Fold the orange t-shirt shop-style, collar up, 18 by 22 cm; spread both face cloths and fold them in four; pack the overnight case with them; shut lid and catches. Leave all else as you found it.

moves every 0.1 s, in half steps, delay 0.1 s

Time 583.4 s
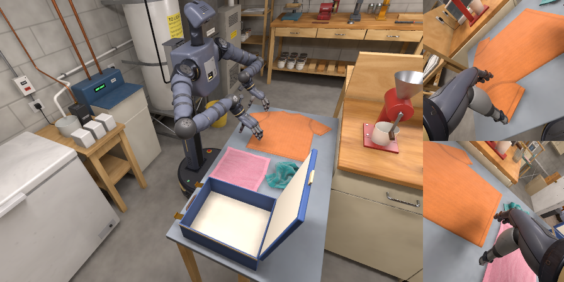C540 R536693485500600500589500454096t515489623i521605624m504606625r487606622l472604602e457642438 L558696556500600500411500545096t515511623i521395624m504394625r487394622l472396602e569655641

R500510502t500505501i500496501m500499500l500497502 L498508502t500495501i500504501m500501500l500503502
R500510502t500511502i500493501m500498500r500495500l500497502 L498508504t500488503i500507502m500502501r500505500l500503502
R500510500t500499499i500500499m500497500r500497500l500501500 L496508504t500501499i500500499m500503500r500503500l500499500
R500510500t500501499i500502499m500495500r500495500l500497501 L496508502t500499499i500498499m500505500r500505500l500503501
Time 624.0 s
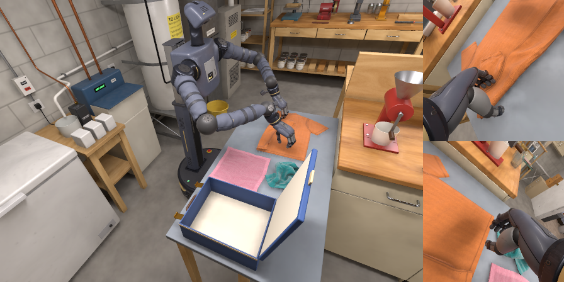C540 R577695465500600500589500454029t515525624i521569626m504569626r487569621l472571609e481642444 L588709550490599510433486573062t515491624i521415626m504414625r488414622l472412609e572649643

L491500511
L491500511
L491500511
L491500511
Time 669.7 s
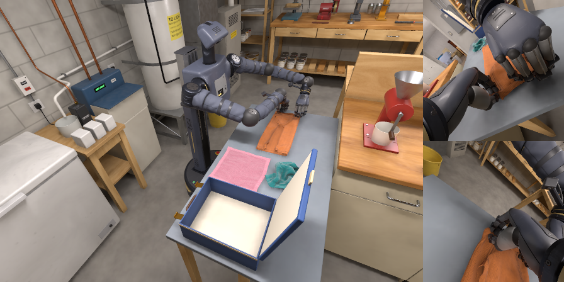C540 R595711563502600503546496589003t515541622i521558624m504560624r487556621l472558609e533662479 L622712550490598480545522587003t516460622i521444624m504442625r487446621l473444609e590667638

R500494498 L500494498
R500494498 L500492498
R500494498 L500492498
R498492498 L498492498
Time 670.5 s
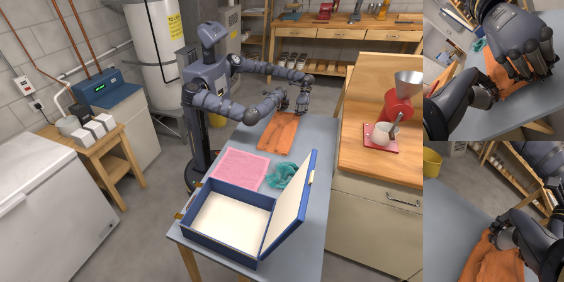C540 R595708562502600503546496589002t516541622i521557624m504560624r487555621l472558609e533660478 L622708549492598483545519587002t516460622i521444624m504442625r487446621l473444609e591666637

R497478494 L495478493511500495500
R498478496 L497476492509500495500
R498476496 L495476493509500495500
R497476494 L495478494511500495500
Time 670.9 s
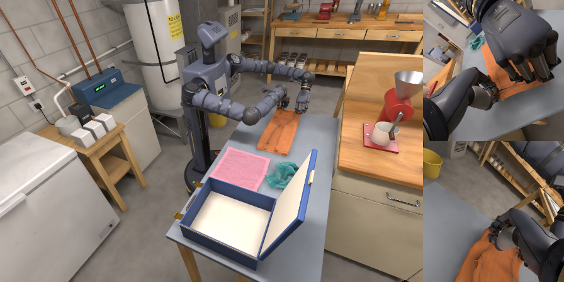C540 R595703561502600503546496589002t516541622i521557624m504560624r487555621l472558609e533658477 L621703548495600491546510588002t516460622i521444624m504442624r487446621l473444609e593663636

R495478494e501476490 L495478494511500495500
R495480494e503472492 L497478492509500495500
R498488496e504482498 L497486494506500495500
hold
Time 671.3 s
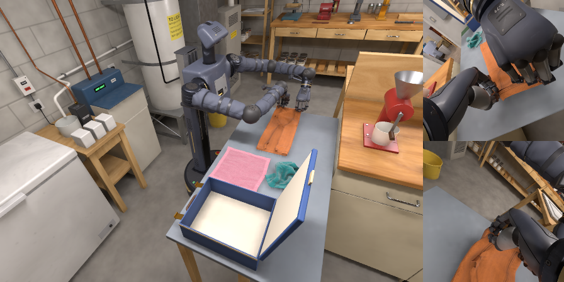C540 R594698560502600503546496589002t516541622i521557624m504560624r487555621l472558609e534654475 L621698547499600499546501589002t516460622i521444624m504442624r487446621l473444609e594660633

hold
hold
hold
L500498500
R497492494 L497492494502500500500
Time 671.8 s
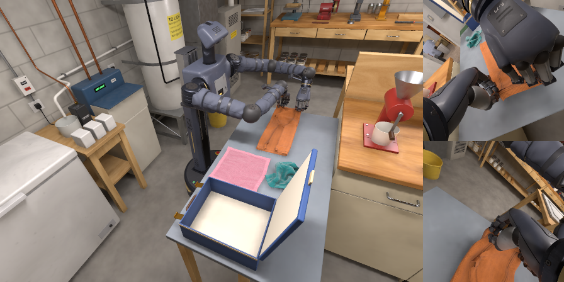C540 R594698560501600503546496589002t516541622i521557624m504560624r487555621l472558609e534653475 L620698546500600500546500589002t516460622i521444624m504442624r487446621l473444609e594660633

R492478485502500500500 L492478485504500500500
R487466477504500498500 L487468477506500497500
R487464473 L485464476506500497500
R487464475502500498500 L485464474504500498500e512480479
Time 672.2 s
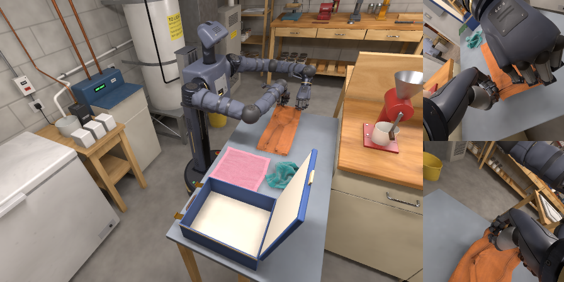C540 R592693557503600505546494589002t516541622i521557624m504560624r487555621l472558609e532652471 L619693543502600503546497589002t516460622i521444624m504442624r487446621l473444609e596658630

R487464477504500500500 L487464475504500498500
R487466477504500500500 L487464477506500497500
R487466475504500500500 L487466475506500497500
R487466473 L487468473504500498500
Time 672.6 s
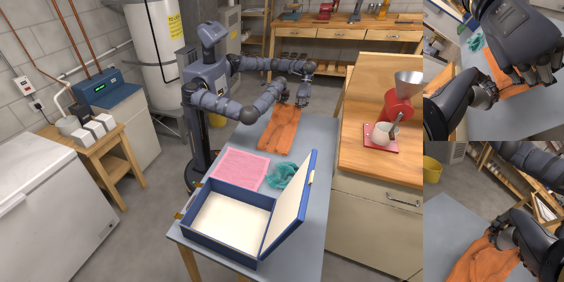C540 R590685552504600507546492588002t516541622i521557624m504560624r487555621l472558609e529649466 L616685538503600507545493589002t516460622i521444624m504442624r487446621l473444609e598655625

R485470474504500498500 L485470472504500498500
R485474472504500498500 L483474472506500497500
R482478468504500498500 L482476468506500497500
R480480464506500497500 L482480464506500497500
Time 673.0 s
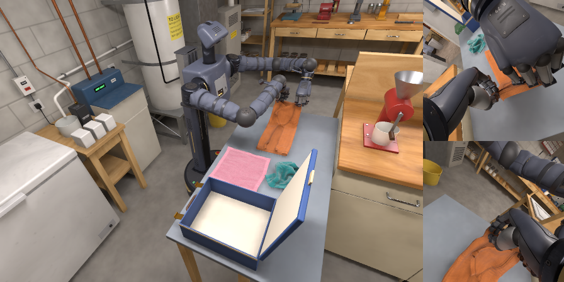C540 R586679546505599510546489588002t516541622i521557624m504560624r487555621l472558609e525648460 L613679532505599510545489588002t516460622i521444624m504442624r487446621l473444609e600652619

R480482464506500497500 L482482462506500497500
R482484462506500497500e470498467 L480484462506500497500
R480484462506500497500 L480484462506500497500
R480486462506500497500 L480486462506500497500
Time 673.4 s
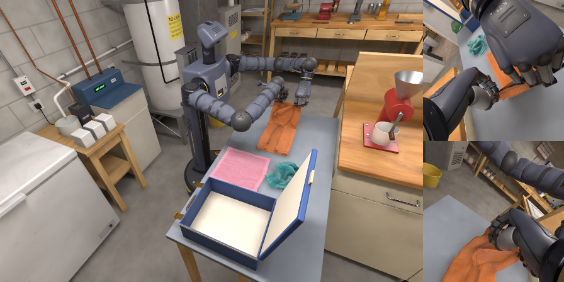C540 R583675538508599514546484587002t516541622i521557624m504560624r487555621l472558609e519648452 L609676524507599515545484588002t516460622i521444624m504442624r487446621l473444609e602649610

R480486462506498499500 L480486462504500496500
R480486462506500499500 L480486462504500496500
R480488462506500497500 L480486462506500497500
R480490462504500498500 L480490462506500497500e499480456
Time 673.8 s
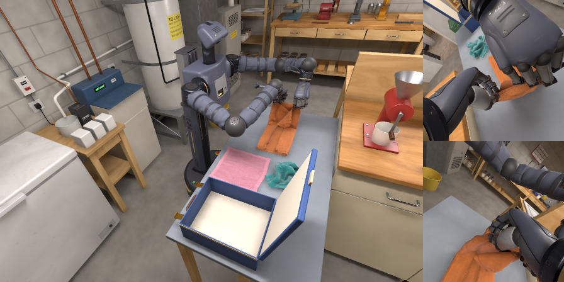C540 R578672530509598518545479587002t516541622i521557624m504560624r487555621l472558609e512649446 L605672516509598518545480587001t516460622i521444624m504442624r487446621l473444609e602647601

R479492460504500498500 L479492460506500497500
R480498462506500497500 L480496462506500497500
R480504462506500497500 L480502462504500498500
R480508462506500497500e457512479 L480508462504502498500
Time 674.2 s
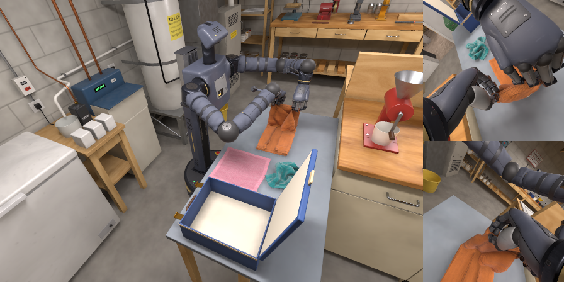C540 R574671522511597522545475586002t516541622i521557624m504560624r487555621l472558609e503652440 L601671508511597523544475586001t516460622i521444624m504443624r487446621l473444609e602643592

R480510462506500497500e455512479 L480512462506500497500
R480514462506500497500e456514481 L480514462506500495500
R480518462506500497500 L479516460506500495500
R479516460506500497500 L479514460504500498500
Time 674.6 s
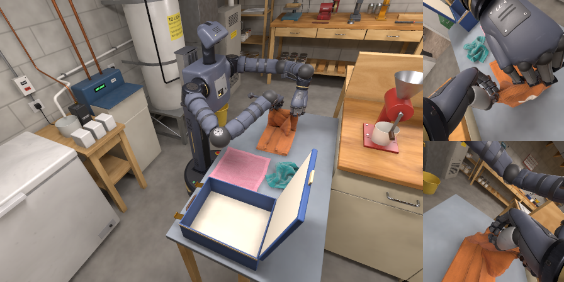C540 R570674513514596526544470585002t516541622i521557624m504560624r487555621l472558609e494655436 L596674500514595526544470585001t516460622i521444624m504443624r487446621l473444609e600643583

R480516462 L480516462504500498500
R480516462504500498500 L480518464506500497500
R480518464506498497500 L480516464506500497500
R482518464506500497500 L480516464504500496500
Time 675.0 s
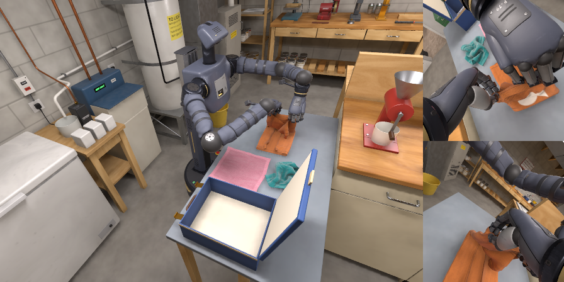C540 R565677505516594530543466584002t516541622i521557624m504560624r487555621l472558609e484659433 L592678492515594531543466584001t516460622i521444624m504443624r487446621l473444609e597643573

R482520464506500497500 L480520464504500496500
R482520468506500497500 L482522468506500497500
R485524472504500500500 L484524470506500497500
R487526473504500500500 L485526474
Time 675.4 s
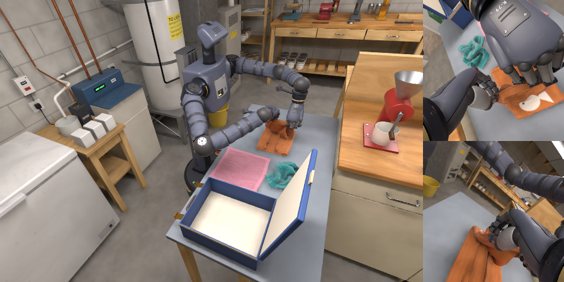C540 R562682498518592534543462582002t516541622i521557624m504560624r487555621l472558609e475663432 L588682484517592534542462582001t516460622i521444624m504443624r487446621l473444609e592643564

R487530473504500498500 L487528475502500498500
R487530475504500498500 L489528477504500498500e483500474
R487530477504500498500 L487530477504500498500
R487530477504500498500 L487530477504500498500
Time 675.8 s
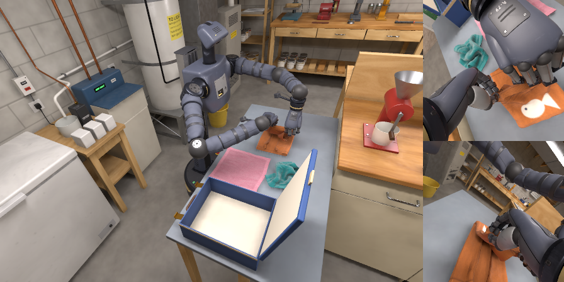C540 R559688493519591537542459581002t516541622i521557624m504560624r487555621l472558609e469666432 L586688479519591537542459581001t516460622i521444624m504443624r487446621l473444609e588644558

R488530479504500498500 L487530477504500498500e481494472
R490530479504500498500 L487528477504500498500e478492470
R490528479504500500500 L490528479504500498500e479498476
R490528481504500500500e484506500 L490528483e479508476
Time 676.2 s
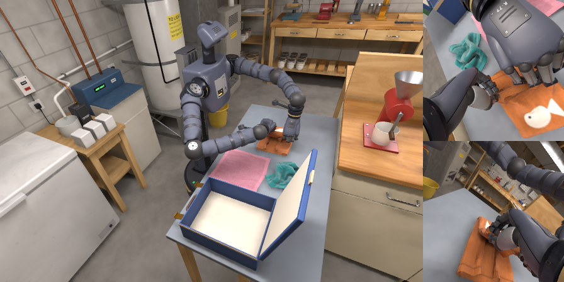C540 R556695487521590540541455579002t516541622i521557624m504560624r487555621l472558609e463669432 L583695474520589540541455580001t516460622i521444624m504443624r487446621l473444609e583643551

R490526485 L492526485502500498500
R494522485502500498500 L492524487
R493524489 L493526489
R493524489 L493522489502502500500
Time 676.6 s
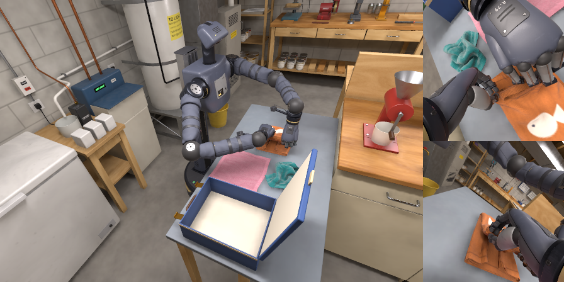C540 R555700485521589541541454579002t516541622i521557624m504560624r487555621l472558609e460670433 L581700471521589541540454579001t516460622i521444624m504443624r487446621l473444609e580645548

R495524489 L495522489
R495518493 L495518491
R498508496 Lt500498500
hold
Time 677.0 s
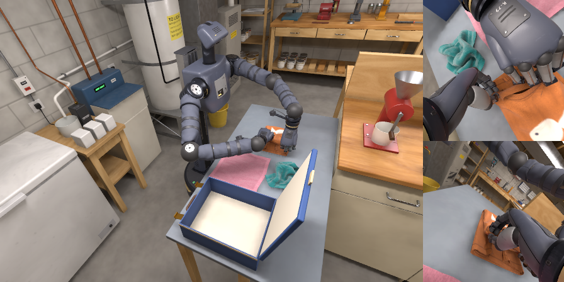C540 R554704483521589541541454579002t516541622i521557624m504560624r487555621l472558609e459671433 L580704469522588542541453578001t516459622i521444624m504443624r487446621l473444609e577648545

hold
Li500503500m500501500r500501500l500501500
R500500500502500500500 Lt500498499
hold
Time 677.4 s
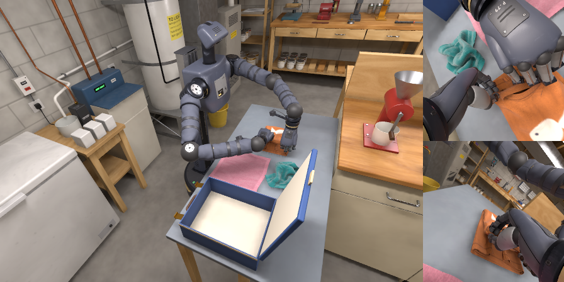C540 R554704482521589541541454579002t516541622i521557624m504560624r487555621l472558609e459671433 L580704469522588542541453578001t516459623i521444625m504443624r487447621l473445609e577648545

Lt500497499i500503499m500501500r500501500l500501500
Lt500496499
hold
Lr500501500
hold
Rt500504499i499497499m500498500 Lt500493497i499505498m500502499
R498502498t502516493i499491497m501495499 L498502498t502481492i499512495m501505498
R495504494t504528485i499484493m501492497 L495506494t504469483i498519491m501508496
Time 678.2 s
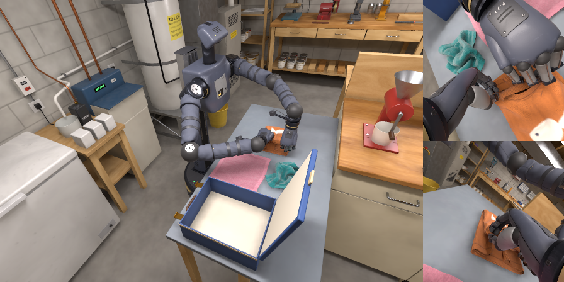C540 R554704482521588542541453578001t516542622i521557624m504559624r487555621l472558609e459672433 L580704469522588542541453578000t516459623i521445625m504445624r487449621l473446609e577648545

R493504493t504529483i499482492m501492496r500499500l500499500 L493506493t504468482i498520491m501507497
R493504493498500500500t504527485i499483493m500493497 L493504493m500506497l500501500
R495504494494500501500t503524488i499484494m500494498 L495502494496498502500t503481490i494513494m500505498r500499500l500499500
R498502496492500503500t503522489i500485494m500495498r500499500l501499500 L498502496493498505500t501500500i496501499m500499500r500494500l500495500
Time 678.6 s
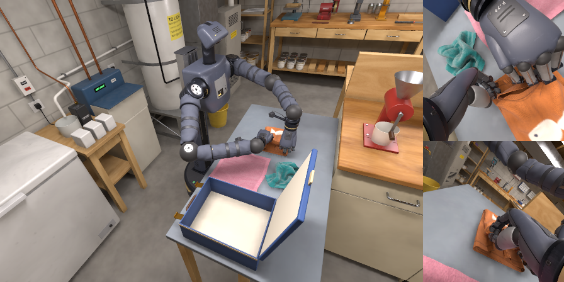C540 R552705481521589541541454579000t515544622i520558624m504556623r487555621l472557609e457672433 L579705467521588541541453578000t515451620i525449624m504446624r487449621l473446609e575648543

R498500498491500505500t502515493i500488496m500497499r500501500l500501500 L498500498491500505500t501513504i498493501m500495501r500492500l501494500
R498500498491500507500t501500500i500497499m500502501r500505500l500505500 L498500498489500505500t502517505i499492501m500494501r500492500l500494500
R498498496491500505500t500489503i500503501m500505502r500508500l500506500 L498500496489500505500t503521505i498490501m500493501r500494500l500493500
R498498496491500505500t499487503i500505501m500506502l500507500 L500500496491500505500t501512502i499494501m500496501r500496500
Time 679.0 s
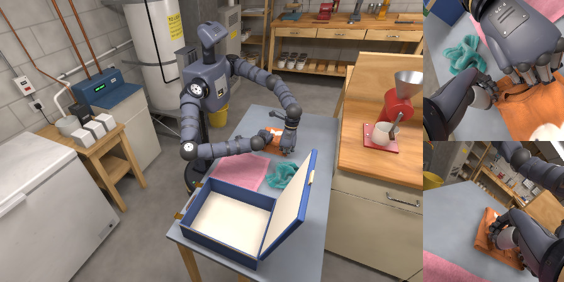C540 R552706480518592535543461581000t516543622i521558625m504557624r487557621l472559609e458670433 L578706466518592535542461582007t515463624i522441625m504440625r487440621l473440609e578650546

R498500498489500505500t499485502i500508501m500507501r500506500l500506500 L498500496491500505500i500495500m500496500r500496500l500494500e511502511
R500500498489500505500t500494500i500504500m500503500r500502500l500503500 L498500496491500505500t499502500m500497500r500496500l500495500
R498500496491500505500t500495500i500505500m500505500r500505500l500505500 L500500496491500505500t499502500i500497500m500496500r500495500l500495500
R497500494491500505500t500498500i500502500m500503500r500503500 L498500496489500505500t500502500i500497500e514504515
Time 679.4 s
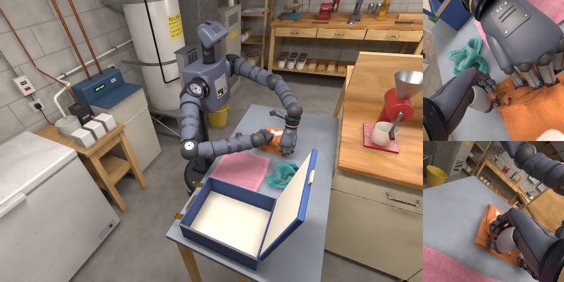C540 R551706479514595528544469584020t515529624i521564625m504564625r487564621l472566609e459667432 L578706465514595528544468584021t515472625i521435625m504435625r487435621l473433609e580651549

R495500493485500508500t500497500i500503500m500503500r500504500l500504500 L497500494483500508500t500502500m500498500e521504524
R495500493479500510500t500498500i500502500m500502500r500503500l500503500 L495502493477500513500t500502500i500498500m500498500r500498500l500498500
R497500490477500511500t500498500 L495502493474500515500
R495502491479500512500t500498500i500502500m500502500 L495502491473500513500t500502500i500499500
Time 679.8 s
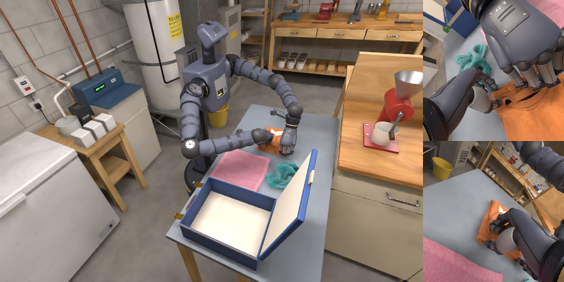C540 R550706477508598516546482587026t515526624i521567625m504567626r487568621l472570609e461665431 L577706463507599515545483588027t515474625i521432625m504432625r487432621l473430609e584653554

R495500489479500512500r500501500 L495500491473500513500i500499500m500499500r500499500l500499500
R493500489479500510500 L495502489475500513500e511526529
R492500487487500506500 L495502489485500508500
R492500487 L492500487494500503500
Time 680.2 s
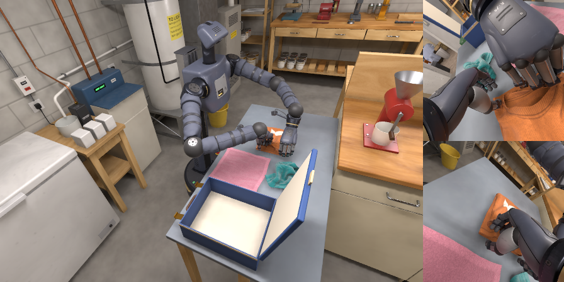C540 R548706473500600500546499589029t515525624i521569625m504569626r487569621l472571609e464661430 L575706460498600496546505589029t515475625i521431625m504431625r487431621l473429609e587660561

R490500483 L490500485
R490500483 L490498483
R492496487 L490494485
R495490489 L495490489
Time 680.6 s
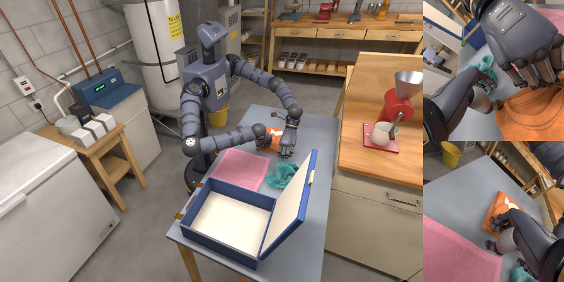C540 R547706470500600500546500589029t515525624i521569625m504569626r487570621l472571609e462661430 L573706456498600495546505589029t515475625i521431625m504431625r487431621l473429609e585660558

R495480491 L495482491502500500500
R495472493 L495472491506500497500e496468482
R498464496e501480494 L495464493506500497500e500452484
R500458498 L498458498506500497500e503450488
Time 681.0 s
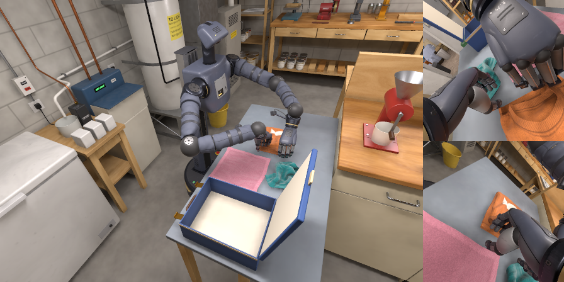C540 R546702468500600500546500589029t515525624i521569625m504569626r487570621l472571609e461659429 L572702454499600498546502589029t515475625i521431625m504431625r487431621l473429609e584656555

R502454502 L502454504504500498500e506456495
R503452508 L505450506
R503448510 L505448509
R505446509 L505444509
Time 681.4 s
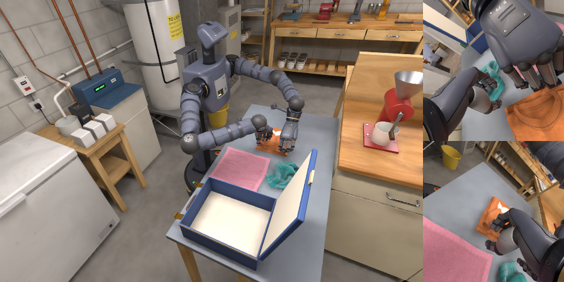C540 R546692469500600500546500589029t515525624i521569625m504569626r487570621l472571609e462655428 L573692455500600500546500589029t515475625i521431625m504431625r487431621l473429609e585647554

R505444511 L505446511
R505448509 L505450509
R503470506 L503468506
R502490502
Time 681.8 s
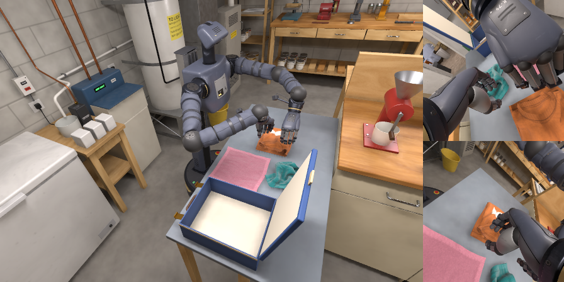C540 R547681471500600500546500589029t515525624i521569625m504569626r487570621l472571609e465652428 L574681457500600500546500589029t515475625i521431625m504431625r487431621l473429609e587642556

hold
hold
R502496500500512500500l500501500 L509496523500488500500
R504490498500526500500t500499500m500501500r500501500 L517490544500476500500t500501500i500499500m500499500r500499500l500499500
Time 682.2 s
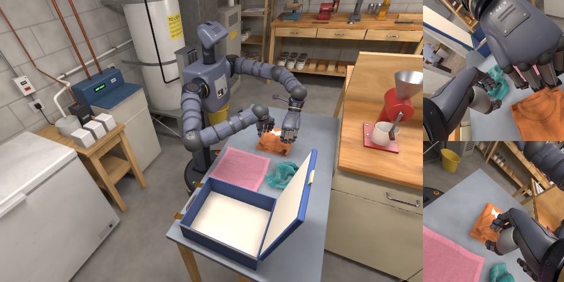C540 R547680471500600500547500588029t515525624i521569625m504569626r487570621l472571609e466652428 L574680457500600500545500589029t515475625i521431625m504431625r487431621l473429609e587641556

R504488498500532500500 L522488554500472500500e540482566
R504488498500532500500i500501500l500501500 L518488554500472500500e533474563
R504490496500532500500e482488498 L518488552500470500500
R505490493500534500500t500499500i500501500m500501500 L518490550500470500500t500501500i500499500m500499500r500499500l500499500
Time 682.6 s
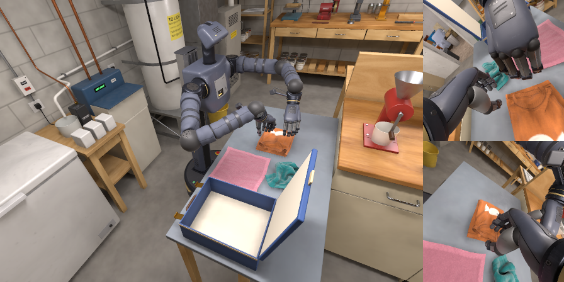C540 R548678470500600501566500575031t515524624i521569625m504570626r487570621l472572609e462650427 L578678469500600500525500597031t515476625i521430625m504430625r487430621l473428609e594637568

R506488495500532500500 L520488550500472500500
R504490498500532500500i500501500r500501500l501501500 L520490552500472502500
R504488496500532500500 L520488552500472502500
R504488496500532500500t501499500l500501500 L518490552502472500500t500501500i500499500l500499500
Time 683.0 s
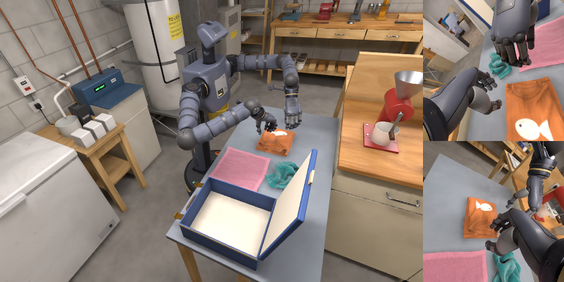C540 R549676469500600501582500557032t514523624i521570626m504571626r487571622l472573609e459648427 L582676480500600499504501600032t515477625i521430625m504429625r487429621l472427609e599633581

R506490495500532500500 L518490550502472500500
R506490495498532500500i500501500m500501500r500501500l500501500 L520488550500472500500t500501500m500499500r500499500l500499500
R504490496498532500500t500499500 L522488552500472500500
R504488498500532500500l500501500 L520490552502472500500t500501500i500499500r500499500l500499500
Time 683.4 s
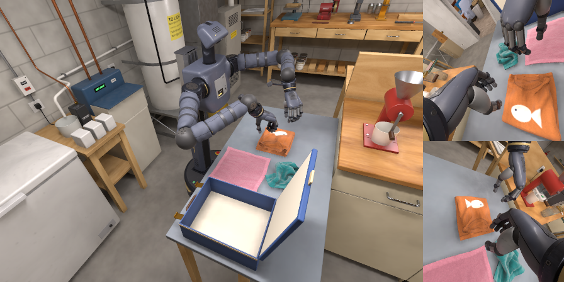C540 R550673468500600500594500535034t515523624i521571626m504571626r487572622l472574609e458646427 L586673491500600500483500599034t515477624i521429625m504429625r487428621l472426609e601630592

R504488496500532500500 L520490552502472500500
R506490495500532500500t500499500i500501500m500501500r500501500l500501500 L518488550500470500500m500499500r500499500l500499500
R506490495500532500500 L520488552500470500500
R504488496500532500500t500499500l500501500 L520490552502472500500t500501500l500499500e499486542
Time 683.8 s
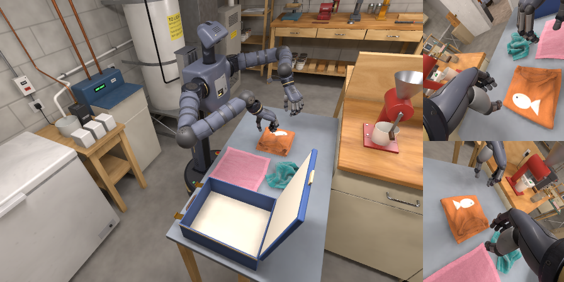C540 R551671467500600500599500512035t515522624i521572626m504572626r487573622l472574609e459645427 L590671502500600500462500592035t515478624i521428625m504428626r487427621l472425609e602628602

R504488498500532500500 L520490552502472500500e497484541
R506490497500532500500t500499500i500501500m500501500r500501500l500501500e518486500 L518488550500472500500t501502500i500499500m500499500r500499500e494484539
R506490495500532500500 L520488550500472500500
R504488496500532500500t500499500l500501500 L520490550502472500500l500499500
